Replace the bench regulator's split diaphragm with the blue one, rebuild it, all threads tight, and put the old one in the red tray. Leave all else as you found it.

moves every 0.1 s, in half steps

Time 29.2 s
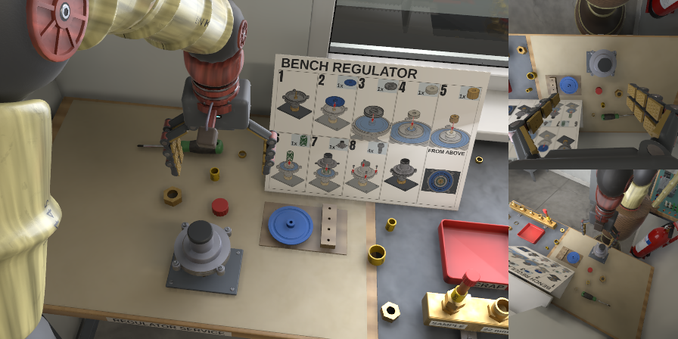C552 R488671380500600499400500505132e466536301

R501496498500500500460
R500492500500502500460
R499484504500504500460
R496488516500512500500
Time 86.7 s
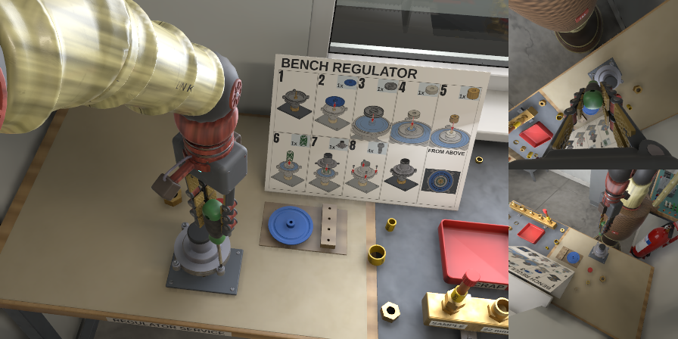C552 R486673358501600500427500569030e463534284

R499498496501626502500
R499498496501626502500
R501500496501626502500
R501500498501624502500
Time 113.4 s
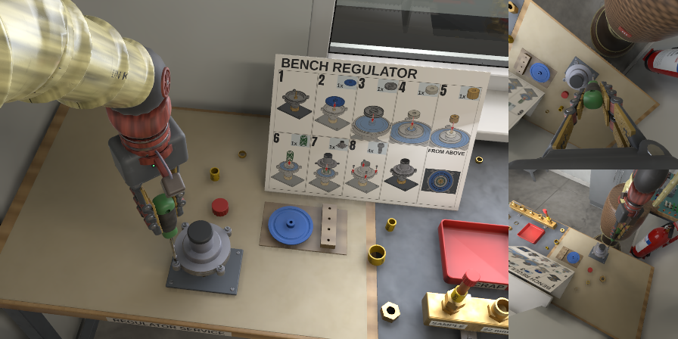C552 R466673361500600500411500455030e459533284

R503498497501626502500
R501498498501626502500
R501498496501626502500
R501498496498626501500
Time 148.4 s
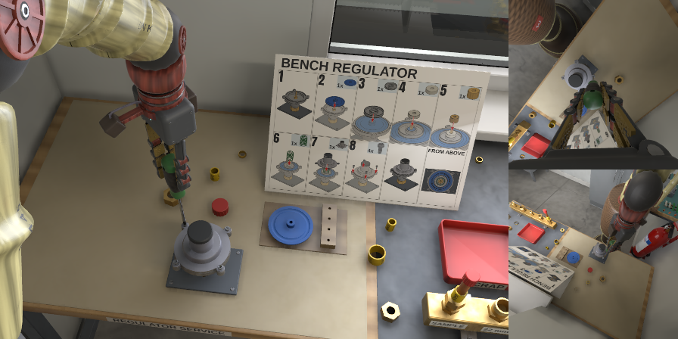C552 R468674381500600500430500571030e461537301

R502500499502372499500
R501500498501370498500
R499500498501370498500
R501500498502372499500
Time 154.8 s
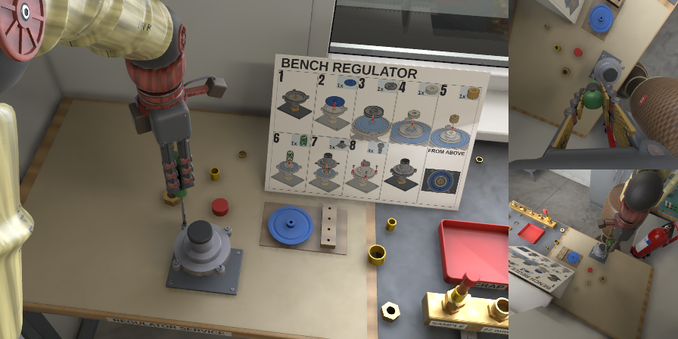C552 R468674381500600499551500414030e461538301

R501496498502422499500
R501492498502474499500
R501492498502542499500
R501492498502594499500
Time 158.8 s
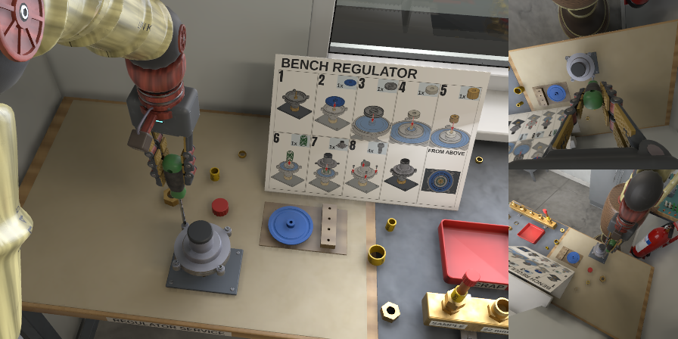C552 R468674381500600500401500512030e461537301

R501500498502372499500
R501500498501372498500
R499500498501370498500
R499500498502370499500
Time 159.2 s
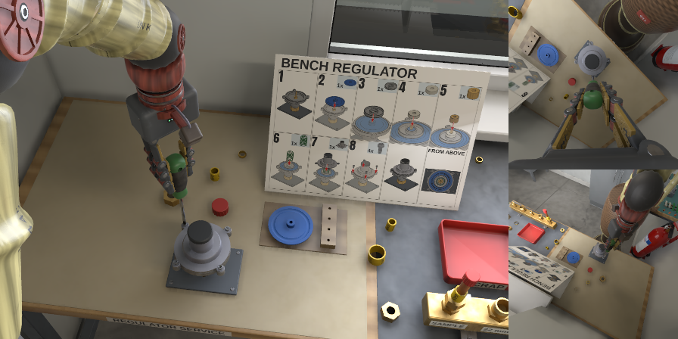C552 R468674381500600500429500430030e461537301

R501500498502372499500
R501500498502372499500
R501500498502372499500
R501500498502370499500
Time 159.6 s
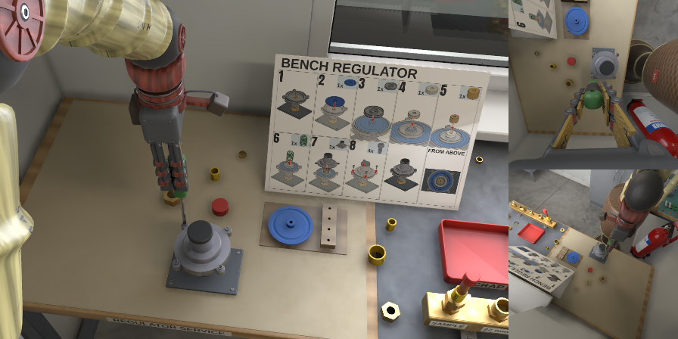C552 R468674381500600500509500400030e461537301

R501500498502370499500
R501500496502380499500
R501496496502422499500
R501492496502474499500
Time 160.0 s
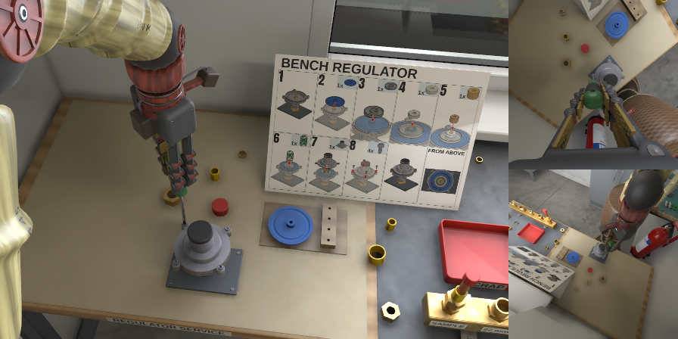C552 R468674380500600500569500428030e461537300

R501492498500540500500
R502492499500594500500
R500496500501620502500
R500496500501626502500
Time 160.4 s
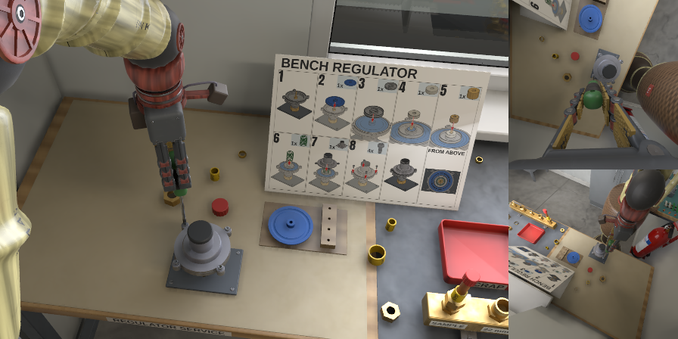C552 R468673381500600500512500401030e460537300

R501496498501626502500
R503496497500626500500
R503496497498624501500
R502496499499624502500
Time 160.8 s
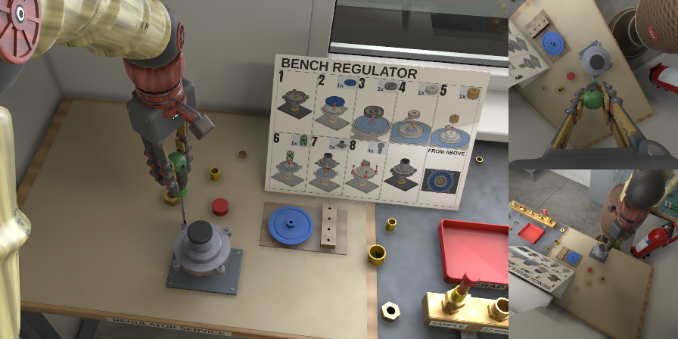C552 R468673381500600500430500428030e460537300

R502496499501626502500
R501498498500626500500
R501498498500626500500
R501496498501626502500
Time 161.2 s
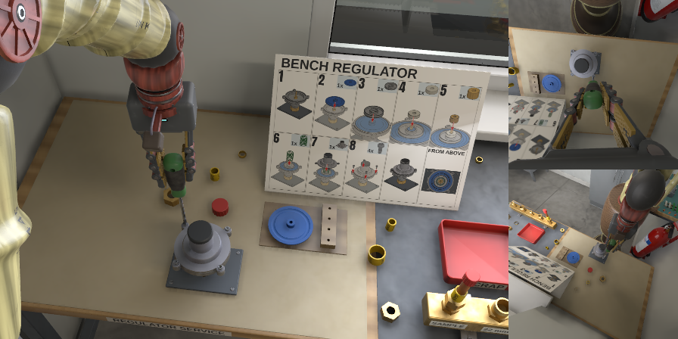C552 R468673381501600500400501509030e460537300

R503496497501626502500
R503496497501626502500
R503496497501626502500
R501498498501626502500
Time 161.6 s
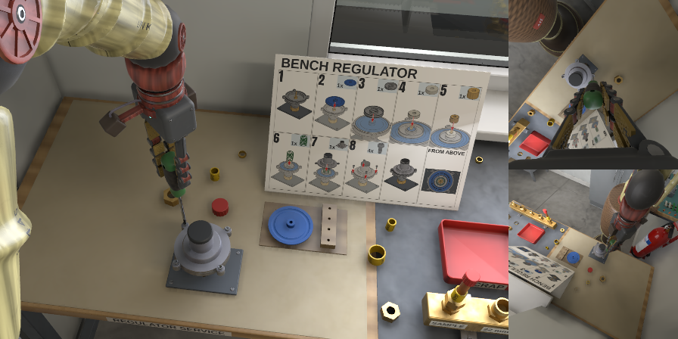C552 R469673381500600501445500583030e461537300

R501500498499626502500
R501502498498626501500
R501502498500626500500
R501502496500626500500
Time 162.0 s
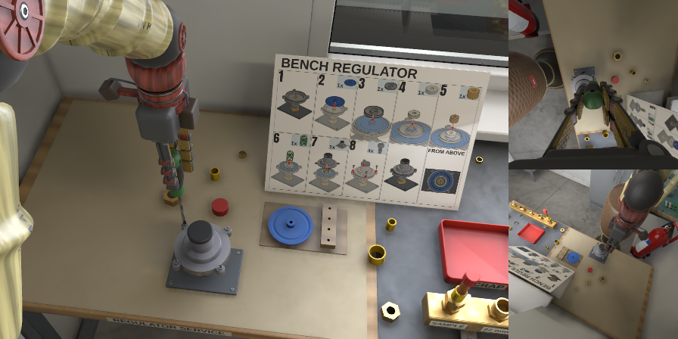C552 R468674381500600500530500595030e461537301

R501502496502626499500
R501502496500618500500
R501502498500576500500
R501500498500530500500
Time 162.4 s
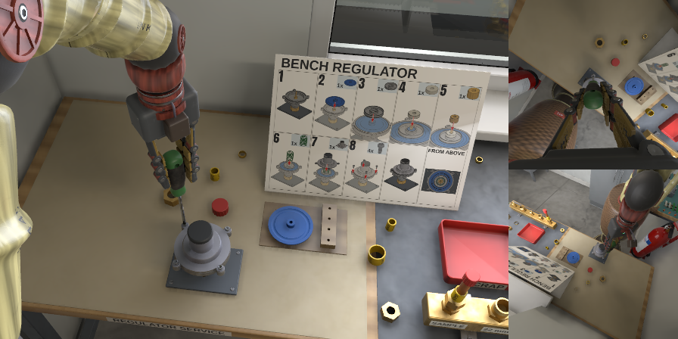C552 R468674381500600500583500556030e461537301

hold
hold
R503500497502450499500
R503500497502400499500
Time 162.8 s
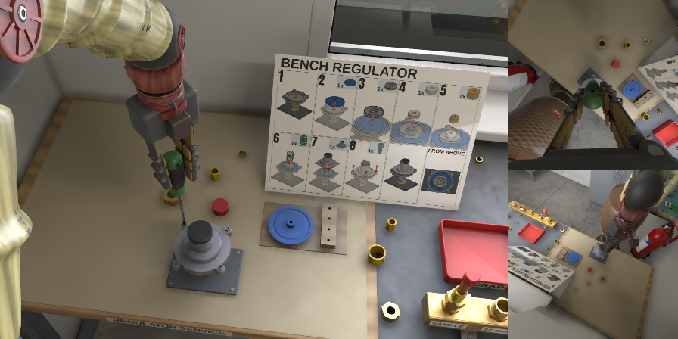C552 R469674380500600500570500572030e461537300

R502500499502374499500
R502500499501372498500
R502500499501372498500
R502500499502372499500
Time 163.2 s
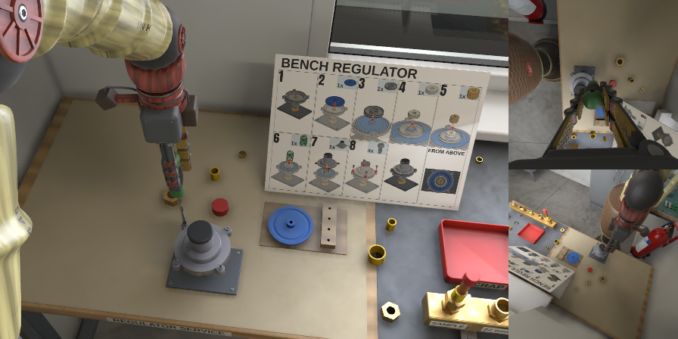C552 R468674381500600500489500599030e461537300

R502500499502372499500
R502500499502370499500
R501500498502370499500
R501500498501372498500
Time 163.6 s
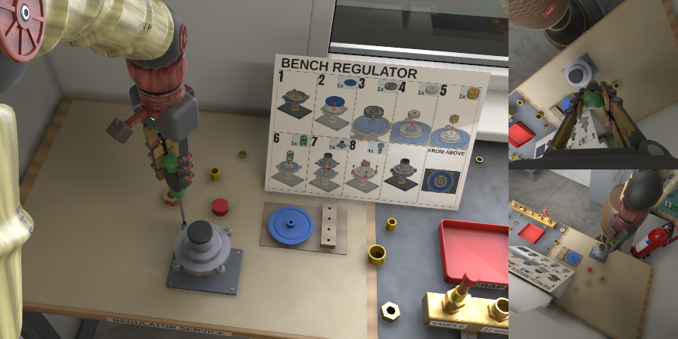C552 R469674381500600500415500553030e461537301

R501500498501372498500
R502500499501372498500
R502500499502372499500
R501500498502370499500
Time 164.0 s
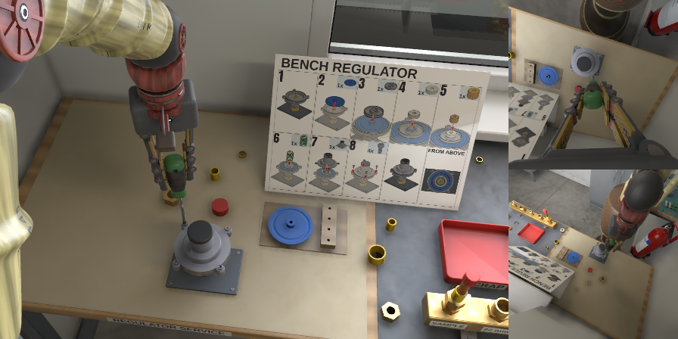C552 R468674381500600500405500468030e461537301

R501500498502370499500
R499500498501372498500
R499500498501372498500
R501500498502370499500
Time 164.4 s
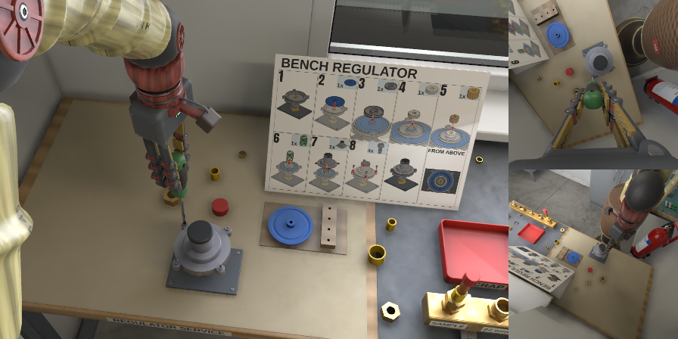C552 R468674381500600499466500406030e461538301

R503500497502370499500
R501500496502372499500
R501500496502372499500
R501500498502380499500
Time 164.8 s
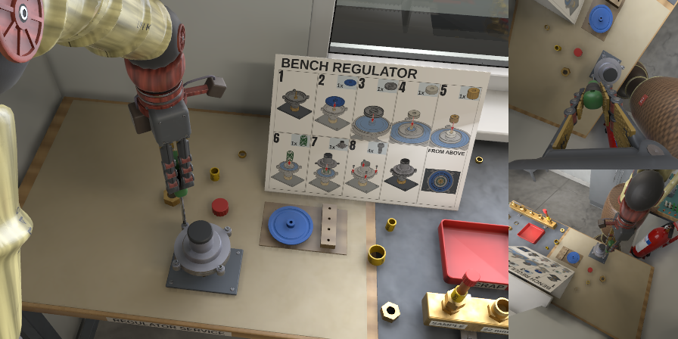C552 R468674380500600500551500414030e461537300

R501496498502420499500
R501492498502474499500
R501492498502542499500
R501492498502594501500
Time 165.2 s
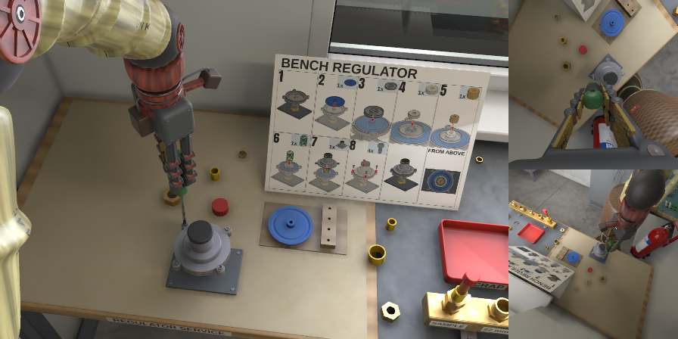C552 R468673381500600500553500415030e460537300

R501494498501620502500
R502496499499624502500
R502496499498626501500
R502498499498626501500
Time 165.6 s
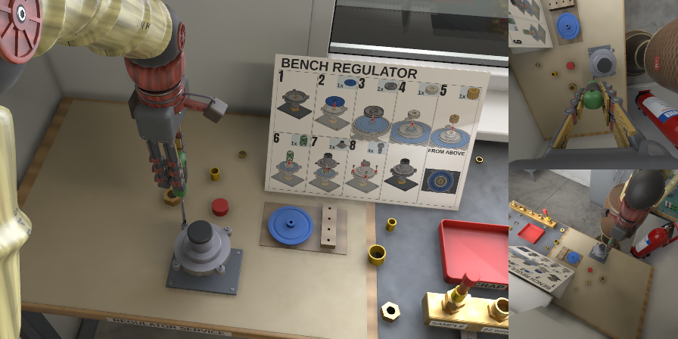C552 R468673381500600500468500405030e461537300

R501496498500626500500
R501496498501626502500
R501496498501626502500
R501498498501626502500
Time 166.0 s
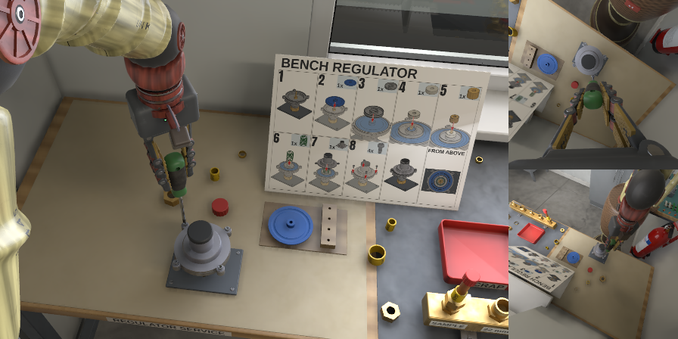C552 R468673381500600500406500466030e461537300

R504498499500626500500
R503496497498626501500
R501496498501626502500
R501496498501626502500
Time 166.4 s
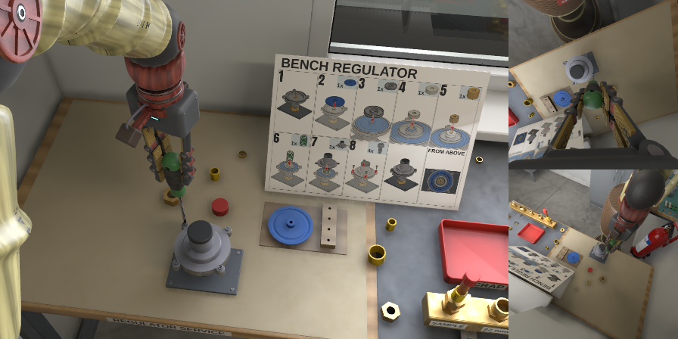C552 R468673381500600500414500552030e461537300

R503496495501626502500
R503496497501624502500
R501500498500624500500
R501502498498626501500
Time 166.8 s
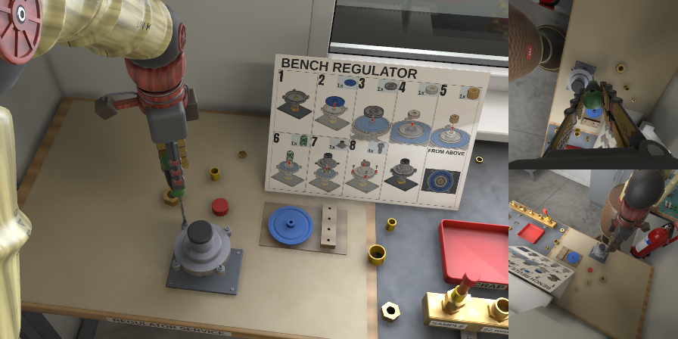C552 R469673381500600500486500599030e461537300

R501502498501626502500
R501502498501626502500
R501502496500626500500
R501502498500618500500
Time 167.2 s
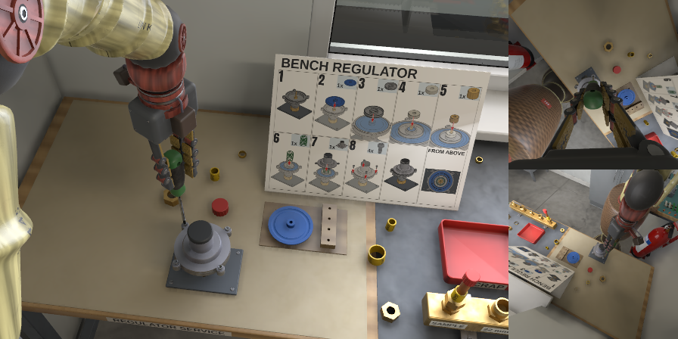C552 R469674380500600500568500573030e461537300

R501502498500576500500
R501500498500530500500
hold
hold
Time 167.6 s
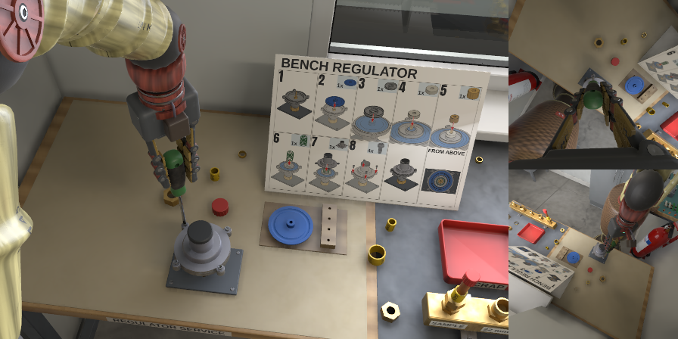C552 R469674381500600500583500555030e461537300

R501500498502450499500
R501500498502400499500
R501500498502374499500
R502500499500372500500
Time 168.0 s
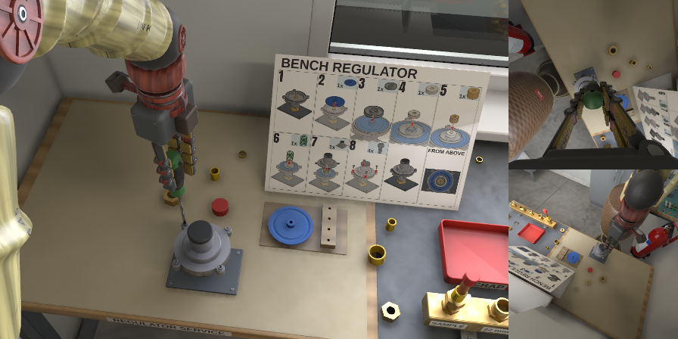C552 R469674380500600500532500595030e461537300

R502500499500372500500
R502500499502372499500
R501500498502372499500
R501500498502372499500
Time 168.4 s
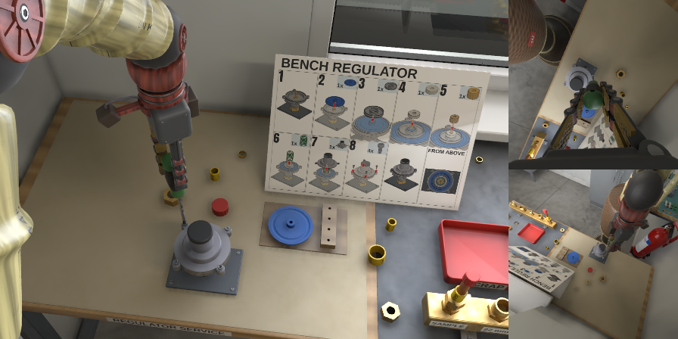C552 R469674381500600500447500585030e461537301

R501500498501370498500
R501500498501370498500
R502500499502372499500
R502500499502372499500
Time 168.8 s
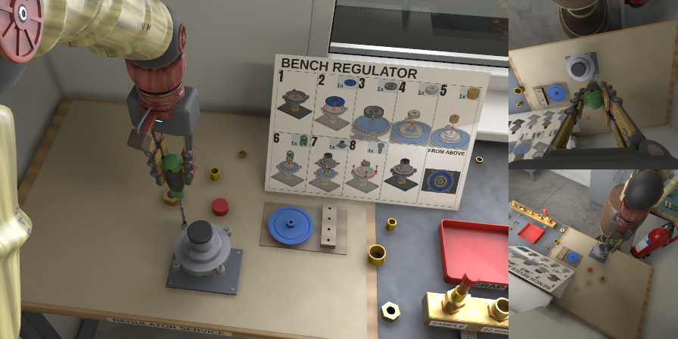C552 R468674381500600500401500512030e461537300

R502500499501372498500
R499500498501370498500
R501500498501370498500
R501500498502372499500
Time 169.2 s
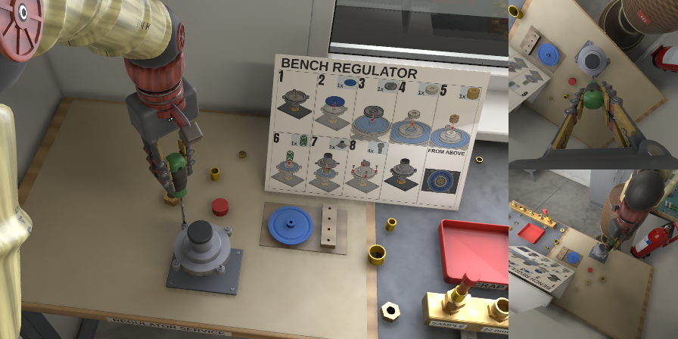C552 R468674381500600500429500430030e461537301

R501500498502372499500
R501500498502372499500
R501500498502372499500
R501500498502372499500
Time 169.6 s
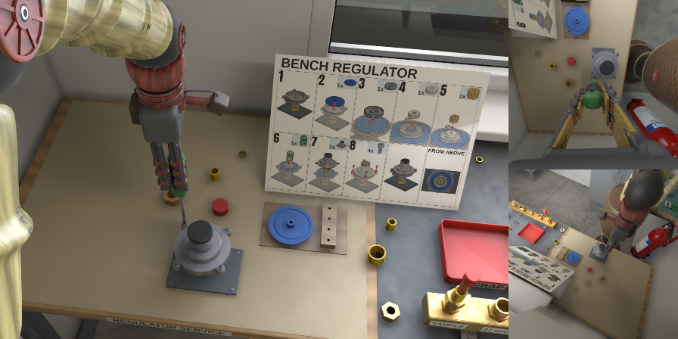C552 R468674381500600500509500400030e461537301

R501500496502370499500
R501500496502378499500
R501500496502420499500
R501500498
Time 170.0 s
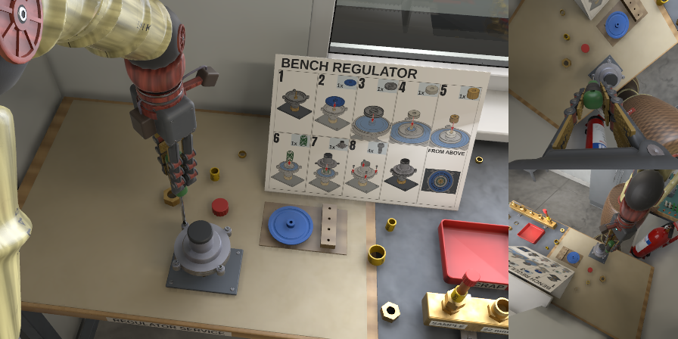C552 R468674380500600500570500428030e461537300

hold
hold
R501480498
R500464500
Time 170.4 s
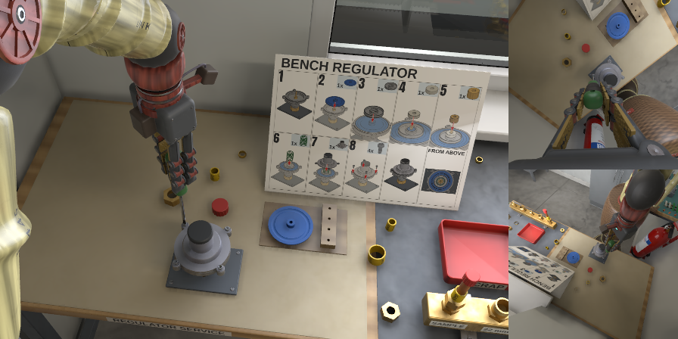C552 R468672381500600500570500428030e461537300

R495460512501504502500
R491474526499508504500
R487496548496516507500
R483512568497524509500
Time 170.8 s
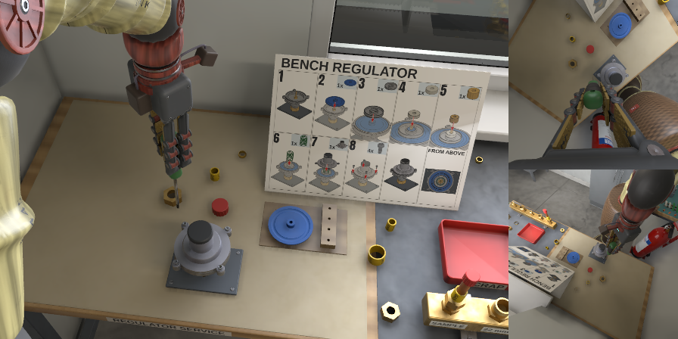C552 R466668388497600498564501423030e461537302

R475526585496530514500
R470530595496534516500
R469532599496536516500
R469530599498536515500
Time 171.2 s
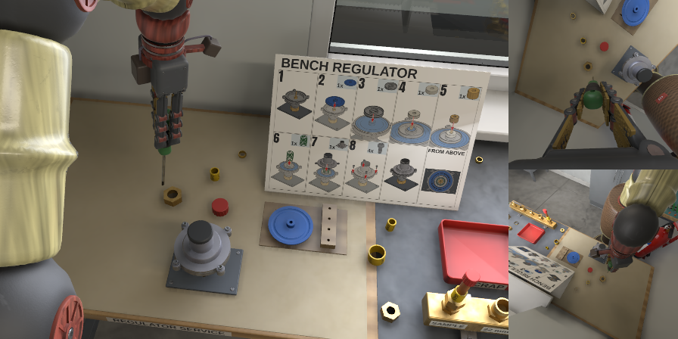C552 R459676408486599496543502410030e462546322

R469530599498538515500
R469530601498538515500
R469530601497538518500
R469528601497538518500
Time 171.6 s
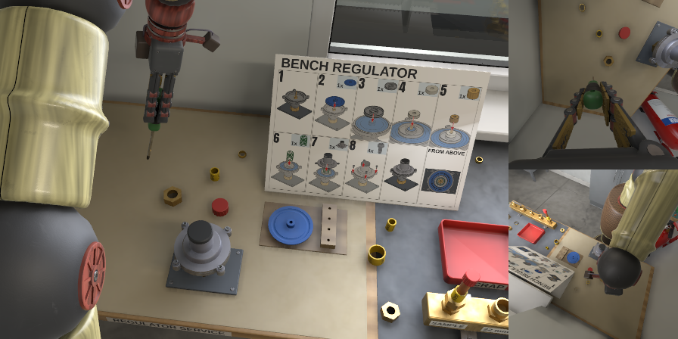C552 R453682429475597497518502402030e463557339

R472528594498534515500
R475524585500530513500
R480526565499526511500
R486528546500520508500
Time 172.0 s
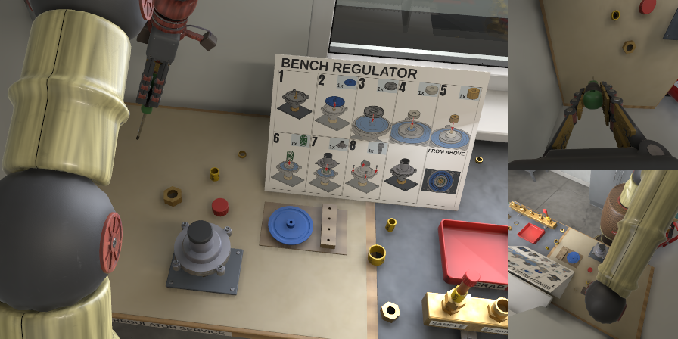C552 R447689445467595500497500400030e464570352

R495536526501512504500
R499540511
R502538499
R503526497
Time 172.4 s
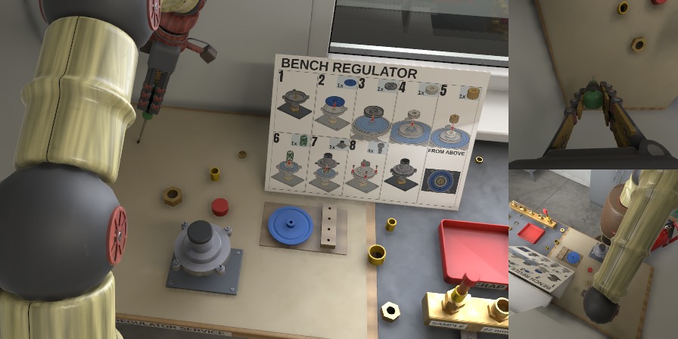C552 R447698448466594502494500400030e464576356

R510516497
R520514496501500496500
R538520495499500490500
R555528494499500484500
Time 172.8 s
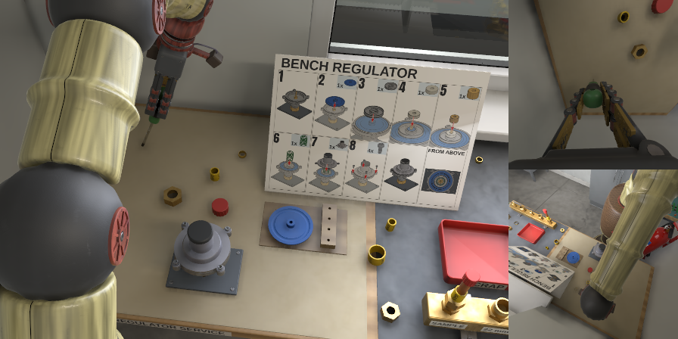C552 R452701448470595502494501400031e465577357

R567546493498502478500
R567556493498500473500
R560564492498500473500
R554570492498500473500
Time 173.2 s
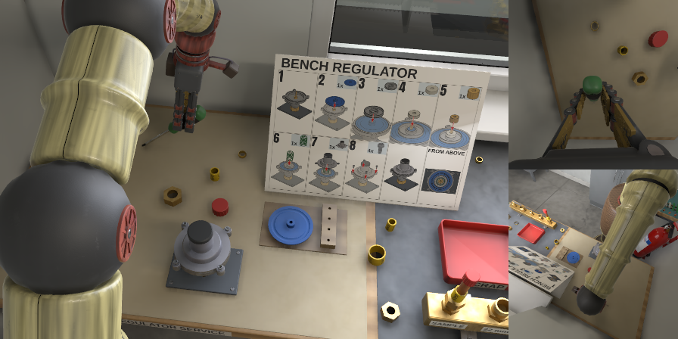C552 R464713447485599501494500400031e466582360

R546574493499500475500
R538574493499500477500
R527566494499500482500
R517556495499500488500
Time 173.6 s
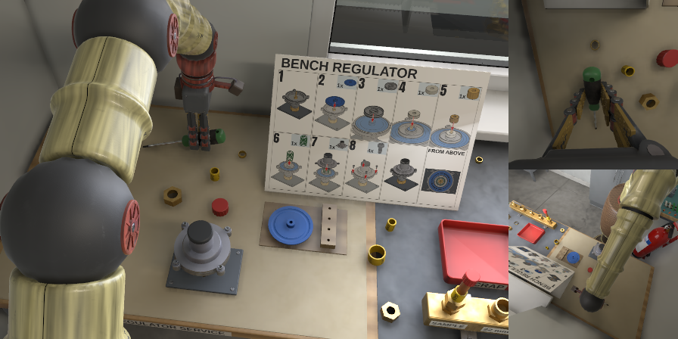C552 R471727446498600500494500400031e466590364

R512540497
R507528496501500496500
R505512496
R503504497
